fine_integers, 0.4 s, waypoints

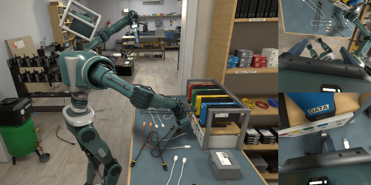R 454 -530 878, 42 -29 -86, -58 -82 0, 15. L 453 10 1329, -10 -43 -90, -58 -71 40, 110. Base. Camera -287 -1109 1514, 51 77 -39, 83 -56 -3
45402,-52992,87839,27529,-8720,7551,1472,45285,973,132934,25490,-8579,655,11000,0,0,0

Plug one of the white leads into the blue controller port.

45806,-53817,87720,27500,-8597,7729,0,45292,980,132930,25490,-8579,654,11000,-11,2,-1
